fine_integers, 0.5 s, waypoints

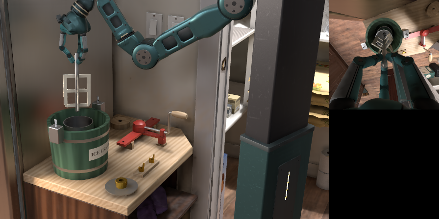R 501 311 411, 1 2 -100, -45 -89 -3, 9, tips 0 -12 152, 11 6 153, -12 7 153. Base. Camera -929 1229 941, 67 -63 -39, -67 -74 2
50081,31129,41112,-30310,7244,-60,894,0,-1173,15205,1103,637,15303,-1198,692,15286,0,0,0

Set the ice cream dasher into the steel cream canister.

49530,31654,38218,-30491,6969,80,0,0,-414,14772,-229,-124,14535,134,-69,14529,4,0,0
